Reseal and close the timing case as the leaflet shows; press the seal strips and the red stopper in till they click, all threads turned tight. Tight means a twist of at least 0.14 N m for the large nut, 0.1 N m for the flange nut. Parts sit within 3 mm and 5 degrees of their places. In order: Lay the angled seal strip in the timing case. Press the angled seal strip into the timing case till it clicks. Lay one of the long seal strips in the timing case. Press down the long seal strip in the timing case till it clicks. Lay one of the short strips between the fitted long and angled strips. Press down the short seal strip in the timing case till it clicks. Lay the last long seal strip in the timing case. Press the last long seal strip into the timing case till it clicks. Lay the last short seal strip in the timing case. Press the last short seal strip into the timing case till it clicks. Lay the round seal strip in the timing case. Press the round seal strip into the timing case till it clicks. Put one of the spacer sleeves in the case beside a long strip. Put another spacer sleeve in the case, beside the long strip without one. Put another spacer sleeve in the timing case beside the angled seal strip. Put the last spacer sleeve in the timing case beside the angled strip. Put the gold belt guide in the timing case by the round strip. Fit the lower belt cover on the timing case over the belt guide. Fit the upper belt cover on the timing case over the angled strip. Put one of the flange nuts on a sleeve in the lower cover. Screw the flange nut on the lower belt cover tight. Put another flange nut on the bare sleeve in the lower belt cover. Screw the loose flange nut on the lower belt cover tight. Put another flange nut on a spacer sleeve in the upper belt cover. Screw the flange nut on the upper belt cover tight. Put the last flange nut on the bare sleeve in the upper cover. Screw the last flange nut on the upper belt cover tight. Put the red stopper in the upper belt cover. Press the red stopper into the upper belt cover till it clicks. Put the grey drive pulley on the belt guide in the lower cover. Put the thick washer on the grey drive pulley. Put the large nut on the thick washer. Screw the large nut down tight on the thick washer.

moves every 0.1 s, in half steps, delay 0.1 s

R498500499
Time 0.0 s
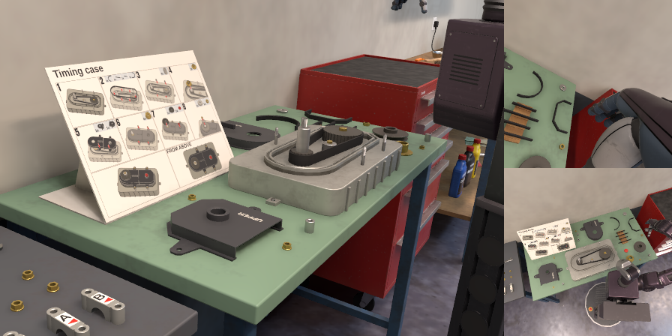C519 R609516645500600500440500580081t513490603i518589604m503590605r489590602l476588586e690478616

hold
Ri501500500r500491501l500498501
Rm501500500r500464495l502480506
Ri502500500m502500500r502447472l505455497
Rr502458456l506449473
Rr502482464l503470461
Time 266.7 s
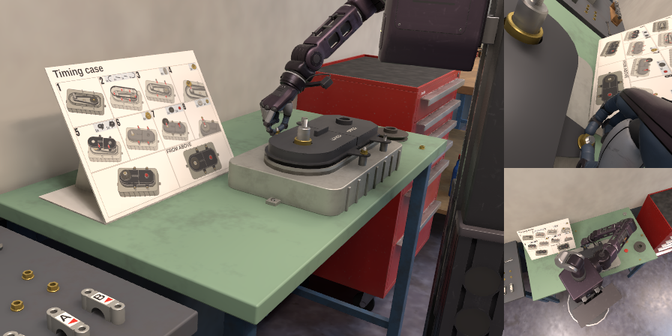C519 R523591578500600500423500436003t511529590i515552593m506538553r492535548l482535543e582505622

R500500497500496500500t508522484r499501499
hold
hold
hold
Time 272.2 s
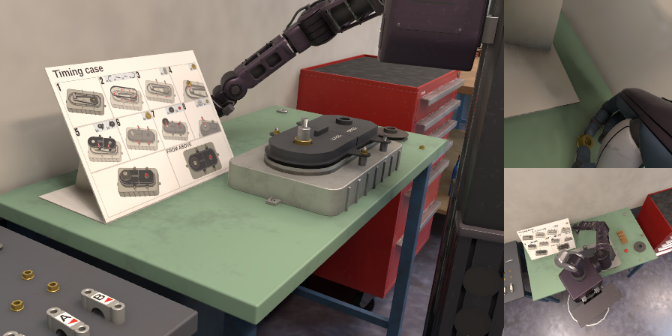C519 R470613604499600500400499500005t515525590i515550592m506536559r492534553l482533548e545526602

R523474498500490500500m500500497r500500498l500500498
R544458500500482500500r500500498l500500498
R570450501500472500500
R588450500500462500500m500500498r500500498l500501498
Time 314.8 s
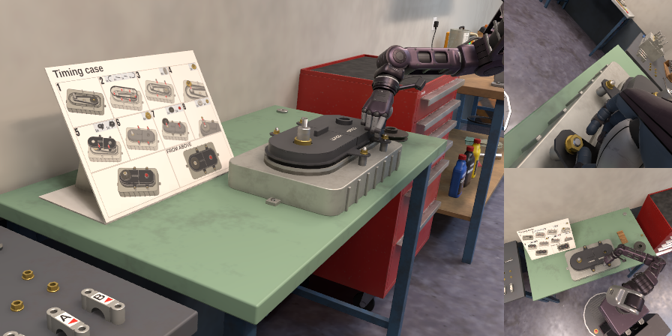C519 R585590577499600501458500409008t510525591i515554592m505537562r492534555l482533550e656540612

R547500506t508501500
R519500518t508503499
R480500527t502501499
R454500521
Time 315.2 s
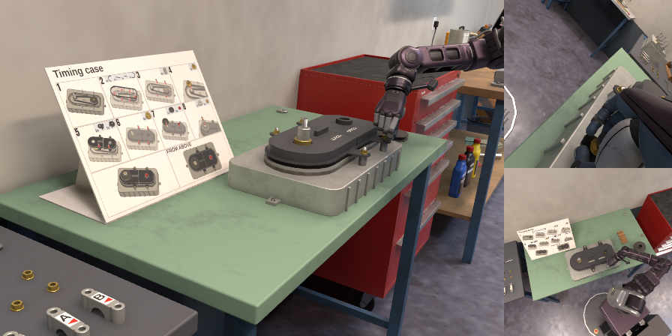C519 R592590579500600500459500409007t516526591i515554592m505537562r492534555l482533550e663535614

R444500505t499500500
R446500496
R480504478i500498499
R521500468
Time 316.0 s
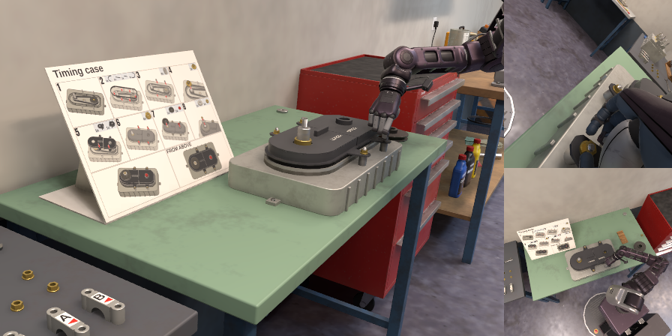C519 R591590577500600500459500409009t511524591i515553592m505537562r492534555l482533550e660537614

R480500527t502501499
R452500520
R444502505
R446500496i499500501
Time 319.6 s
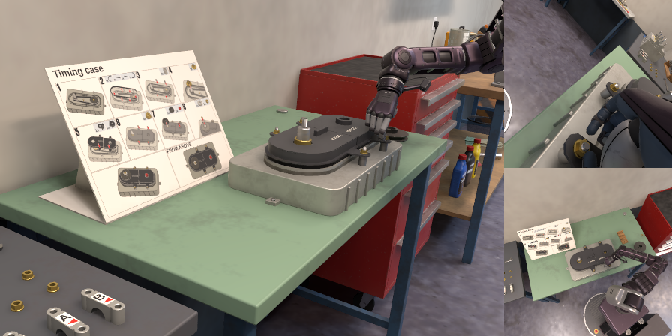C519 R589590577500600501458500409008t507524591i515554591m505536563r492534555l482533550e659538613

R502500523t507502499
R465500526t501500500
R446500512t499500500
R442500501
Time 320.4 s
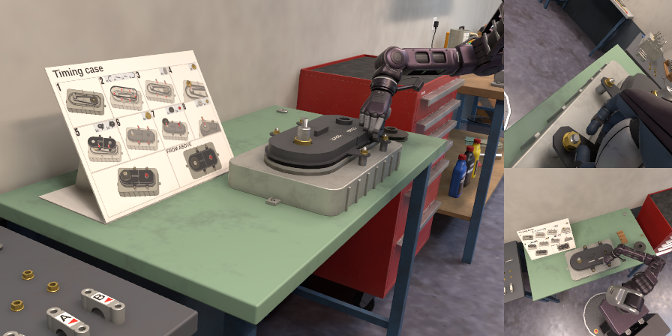C519 R584590577500600500458500409008t513525590i515554591m505537563r492534555l482533550e656540613

R552500499
R541500513t511502499
R502498523t508503499
R465500526t502501500
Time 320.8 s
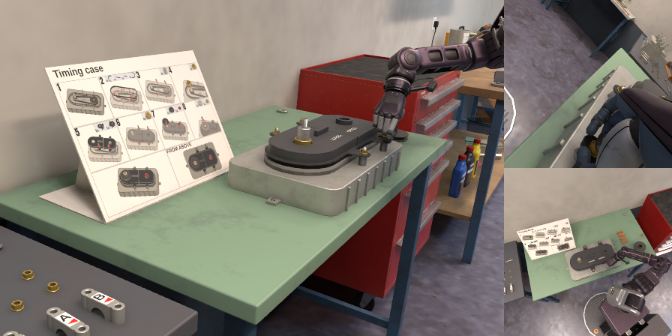C519 R592590578500600500459500409007t515525590i515554591m505537563r492534555l482533550e662535614

R446500512t499500500
R443500502
R470502483
R503500469
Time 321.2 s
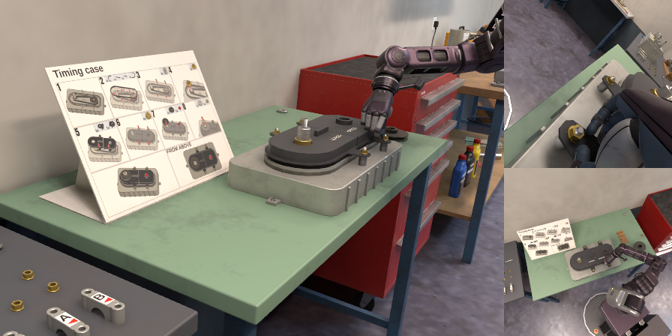C519 R584590580500600500459500409007t515526590i515554592m505537563r492534555l482533550e657538613

R537498468
R554498479
R551502498
R539502512t510501500
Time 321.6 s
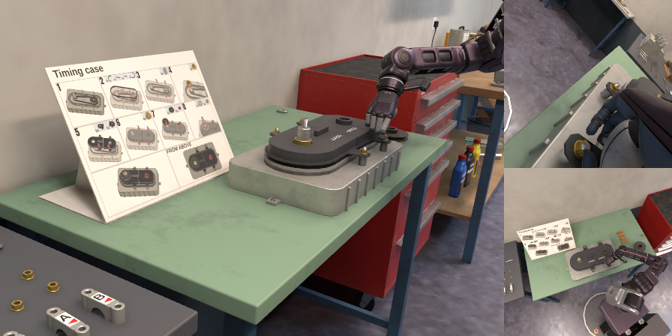C519 R589590577500600500458500409009t507524591i515554591m505537563r492534555l482533550e659537614

R501500524t506502499
R465498526t501501500
R444500514t499500500
R442500501
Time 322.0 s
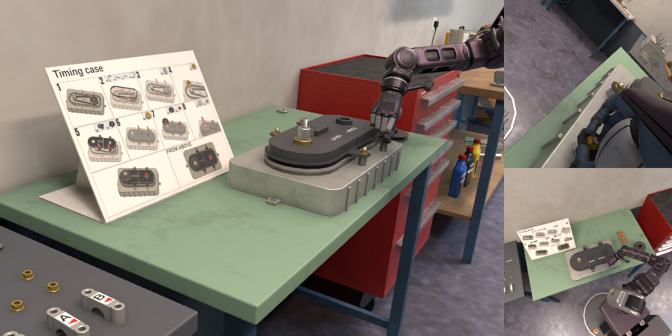C519 R590590579500600499459499409008t516526590i515555592m505537563r492534555l482533550e661535615

R470502483
R503500469
R537498468
R552500481
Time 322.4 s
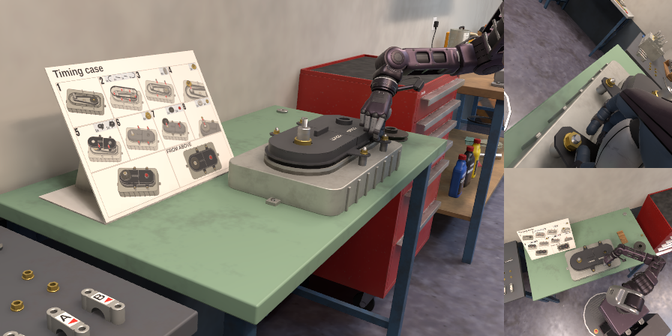C519 R585590577500600500458500409008t513525591i515554591m505537563r492534555l482533550e656539613

R552500499
R541502510t511502499e532478508
R501498521
R465500526t501501500
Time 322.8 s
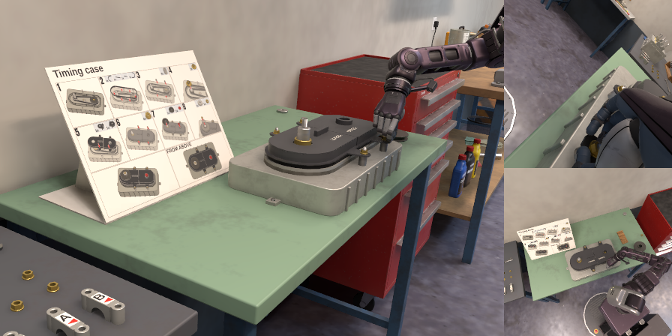C519 R593590578500600500459500409007t515525590i515554591m505537563r492534555l482533550e662535615

R446500515
R443500502
R468502482
R503500469
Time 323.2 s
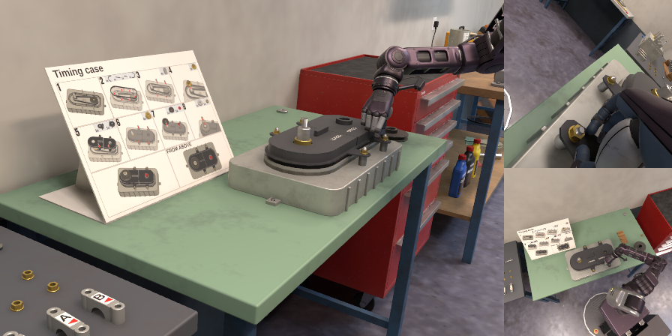C519 R584591580500600500459500409007t515526591i515554592m505537563r492534555l482533550e657538613

R537498468
R552500481
R552500499
R541502513t511501500
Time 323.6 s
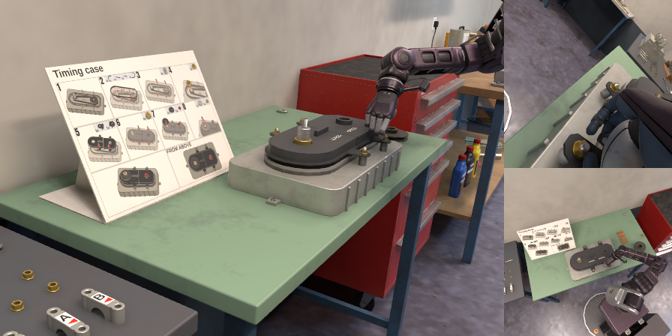C519 R588590577499600500458500409009t505524591i515554591m505537563r492534555l482533550e659538613

R503500521t509503498
R467500524t502501499
R446500512t499500500
R443498502
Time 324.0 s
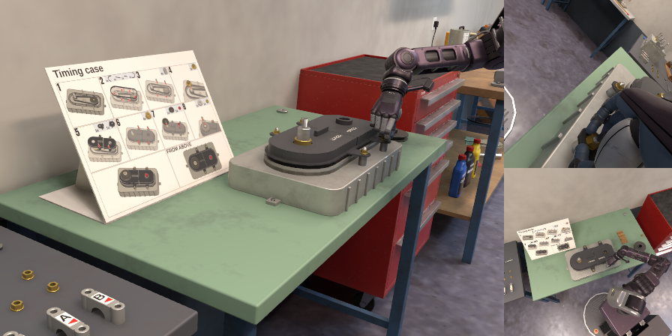C519 R590590579500600499459499409008t517526590i515555592m505537563r492534555l482533550e661536614

R470502483
R503500469
R537500468
R552500481
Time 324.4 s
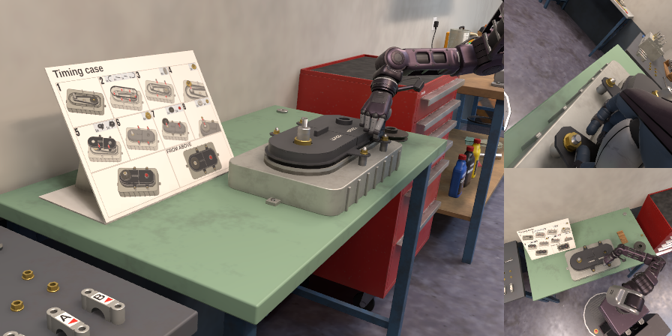C519 R585591577500600500458500409008t513524591i515554591m505537563r492534555l482533550e656539613

R554502498
R539502509t510502499
R499498523t505502499
R464500527t501501500
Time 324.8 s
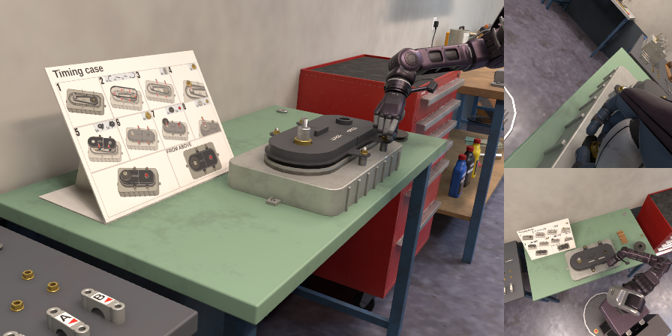C519 R593591578500600500459500409007t515525590i515554591m505537563r492534555l482533550e662535615

R446500515t499500500
R442500504
R460502498
R483500496
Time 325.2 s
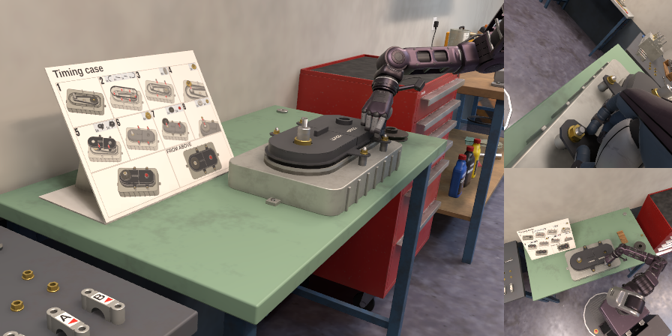C519 R584591580500600500459500409007t515526590i515554592m505537563r492534555l482533550e656538614

hold
hold
hold
R508500484
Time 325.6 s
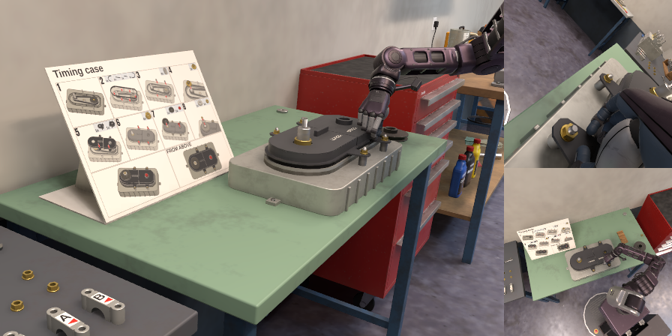C519 R583591580500600500458500409007t515526590i515554591m505536563r492534555l482533550e655539613

R520500470
R540500468
R552500481
R551500498t505501500
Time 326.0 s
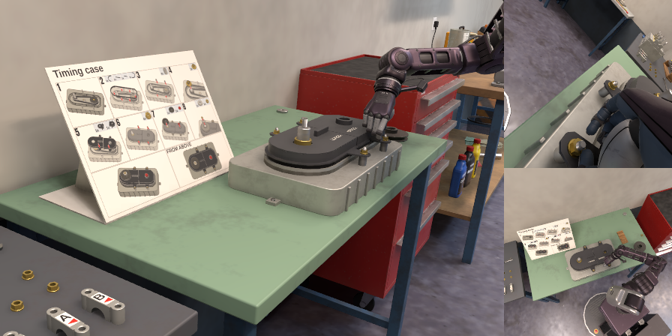C519 R586591577499600500458500409008t508525590i515554591m505536563r492534555l482533550e657539613

R541500510t510501500
R503500521t508502499
R465500526t502501500
R444500514t499500500
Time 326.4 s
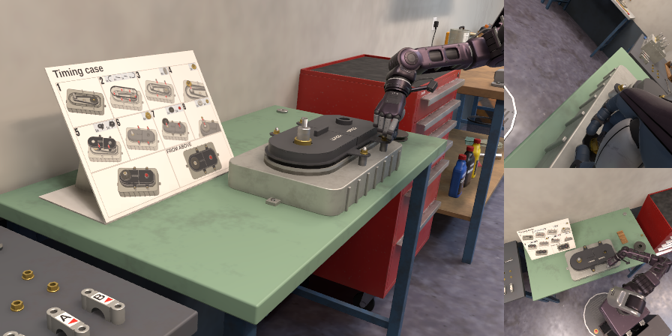C519 R592590579499600500458500409007t516526590i515554591m505536563r492534555l482533550e662534615

R443500500502500501500
R459500490
R497502472
R536498470
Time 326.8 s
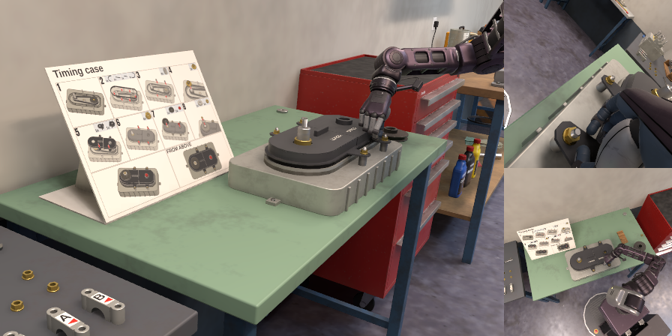C519 R584591578500600500459500409007t515526590i515554591m505537563r492534555l482533550e655539613

R555498481
R554500498
R541500513
R515500523t514500501
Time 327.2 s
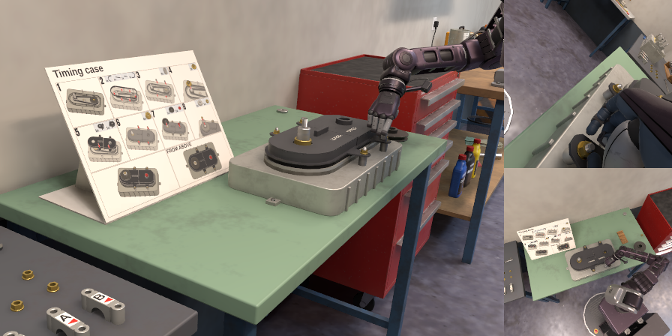C519 R590591577500600500459500409007t505525590i515554591m505537563r492534555l482533550e660536615

R475498526t508501500
R449500512t502500500
R442500498t499500500
R451498487
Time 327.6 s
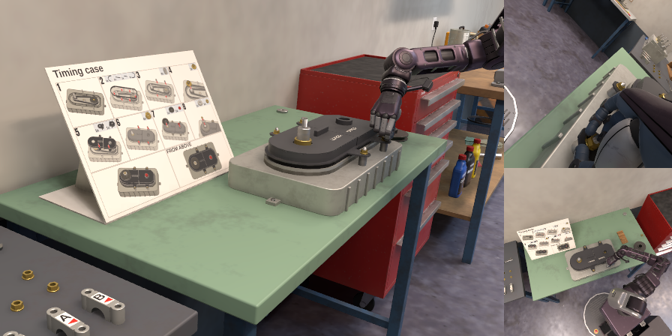C519 R590591579501600499460500408005t516526590i516550590m505537563r492534555l482533550e659536615

R467498483i498505503
R519504474i499502501
R555498481e547478506
R559498497e545472509
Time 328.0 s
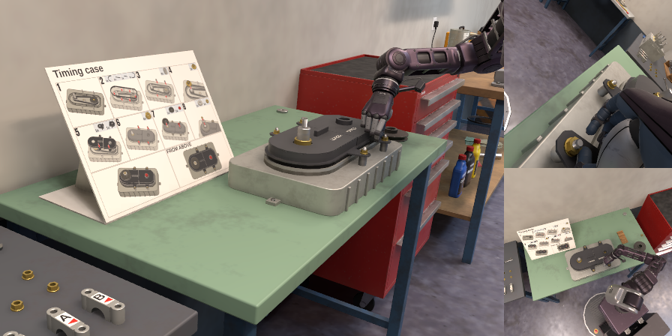C519 R585591576499600500459500409007t509526590i515554592m505537563r492534555l482533550e656538613

R545500514t509499501
R509500520t511501500
R467500524t503501500
R443500512
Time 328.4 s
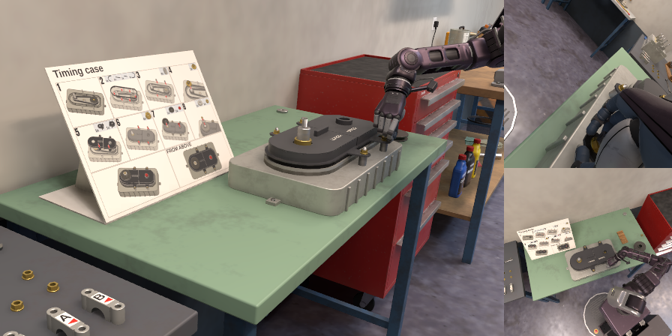C519 R592590579499600500459500409008t516525591i515554592m505537563r492534555l482533550e662534615

R441500503t499500499
R444498505t499500500
hold
hold
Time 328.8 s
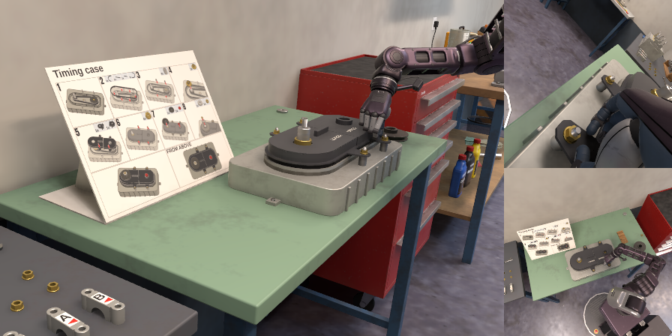C519 R583591580500600500459500409007t515526591i515554592m505536563r492534555l482533550e655539613

hold
hold
hold
R505500497500496500500t500497500i500502500
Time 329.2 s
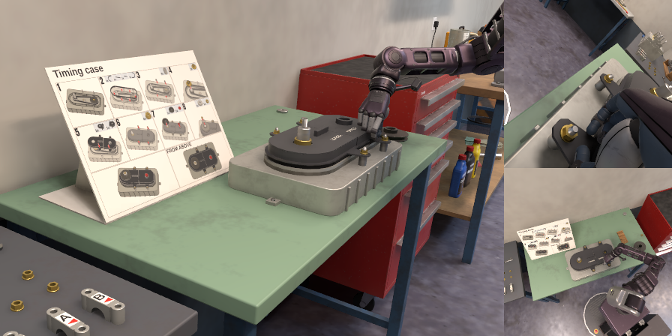C519 R583591580500600500459500409007t515526591i515554592m506536563r492534555l482533550e654539613

R515498494500492500500
R522498492500488500500
R522498492500488500500
R519500493500490500500
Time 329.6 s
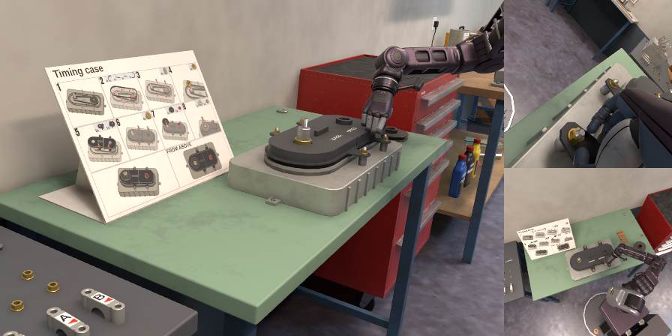C519 R586591579499600500464500407011t515523591i515556592m505537563r492534555l482533550e656538613

R515500494501492498500
hold
hold
hold
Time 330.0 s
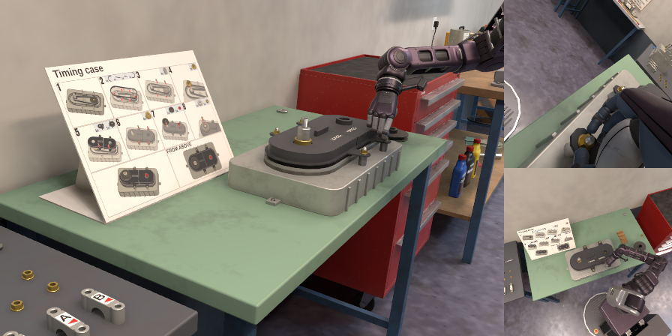C519 R588591578500600500468500405011t515523591i515556592m505537563r492534555l482533550e657537614

Rt500505500i501495500
hold
R498500499i500495500
Ri500495500
Ri500500499
Rt500502497i501495497m500500499
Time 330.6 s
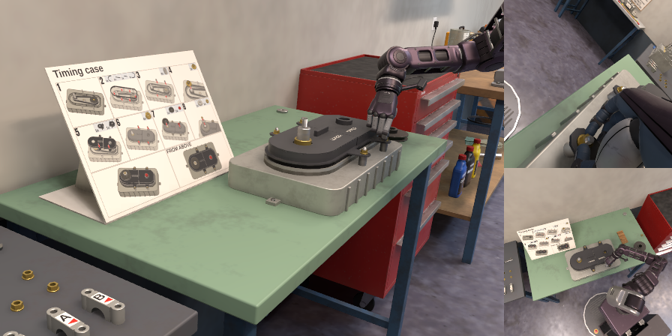C519 R588590578500600500468500405004t515527591i515550592m505537563r492534555l482533550e657537614

Rt501512492i503486491m500500498r500500498l500500498
Rt503520487i505479485m500500497l501500498
Rt503521486i505478483m500500497r500500498
Rt503523485i506477482m500500497r500500498l501501498
Ri506476482m500500497r500500498
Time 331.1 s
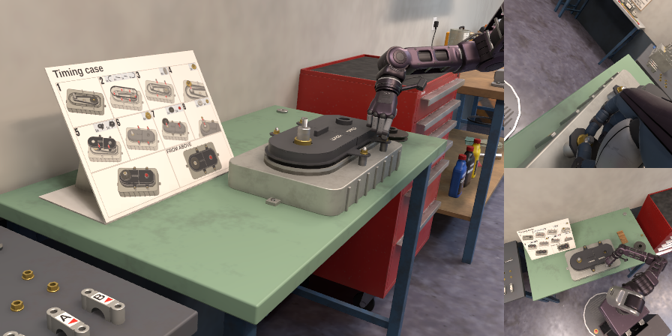C519 R588591578500600500468500405002t515529590i515550592m506537559r492534553l482533548e657537614

Rr500500498l500500498
Ri506476481m500500497r500500498l500500498
hold
Rm500500498r500500498l500500498
